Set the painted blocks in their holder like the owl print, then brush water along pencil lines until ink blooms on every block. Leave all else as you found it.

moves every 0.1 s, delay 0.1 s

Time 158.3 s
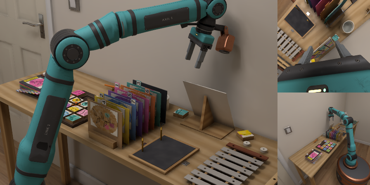C524 R553637623473596501473492596074

R556506482499542501500
R555510482499542501500
R553514481499542501500
R551519479499542502500
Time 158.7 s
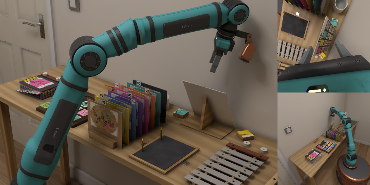C524 R572640617475596513521493598074

R549524477498542502500
R547528477498541503500
R545533476499540503500
R543537476499539503500
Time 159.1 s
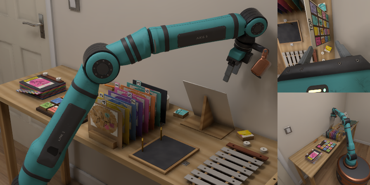C524 R588648610480596521563496578074

R539545476499537503500
R536551478499535503500
R529560481500529502500
R523569484500523502500
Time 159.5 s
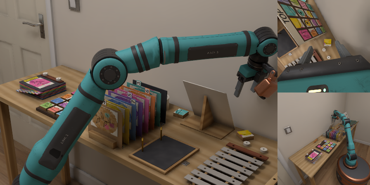C524 R602663603487595528589499546074

R514576489500515501500
R506579494
R501570498
R499556499
